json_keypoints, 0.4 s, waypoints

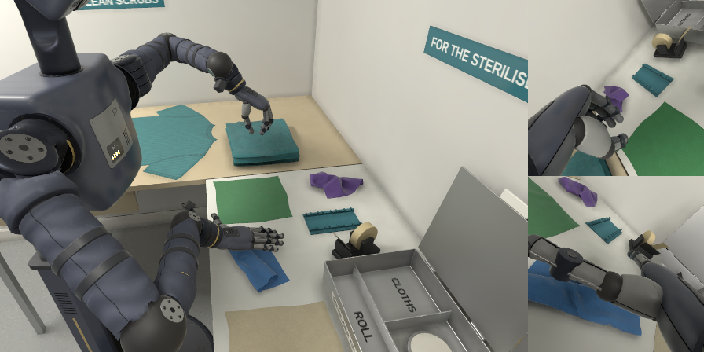R 394 4 898, 19 10 -98, 88 41 21, 96, tips 123 11 37, 27 144 96, 4 157 98, -18 145 97, -40 123 85. L 405 316 1123, 0 0 -100, -100 3 0, 17, tips 15 -31 124, 21 -62 125, 4 -63 125, -13 -63 121, -27 -65 109. Base. Camera 496 -663 1611, -6 83 -56, 100 6 -1
{"right": {"points": [371.3, -7.7, 1014.9, 342.5, -19.6, 885.3, 445.1, 28.4, 910.0], "thumb": [123.4, 11.3, 37.1], "index": [27.0, 143.9, 96.3], "middle": [4.1, 157.0, 97.8], "ring": [-17.6, 144.6, 97.2], "little": [-39.9, 122.6, 85.3]}, "left": {"points": [404.8, 315.2, 1243.1, 386.6, 316.1, 1123.1, 423.3, 314.9, 1123.2], "thumb": [14.9, -30.7, 124.3], "index": [21.1, -62.3, 125.1], "middle": [3.9, -62.5, 125.1], "ring": [-12.8, -62.8, 121.3], "little": [-27.3, -65.2, 109.3]}, "base": [0.0, 0.0, 0.000]}

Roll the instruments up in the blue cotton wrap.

{"right": {"points": [440.5, -35.0, 1055.3, 399.6, -60.9, 931.1, 496.6, 2.1, 940.2], "thumb": [123.3, 11.6, 37.4], "index": [26.7, 143.3, 97.0], "middle": [4.7, 158.3, 96.5], "ring": [-17.5, 145.3, 96.6], "little": [-40.0, 122.6, 85.3]}, "left": {"points": [405.0, 315.3, 1242.8, 386.8, 316.2, 1122.8, 423.4, 315.0, 1122.8], "thumb": [15.3, -31.5, 124.0], "index": [21.0, -62.6, 124.8], "middle": [4.0, -61.9, 125.3], "ring": [-12.8, -62.9, 121.3], "little": [-27.6, -64.7, 109.4]}, "base": [0.1, 0.0, 0.000]}
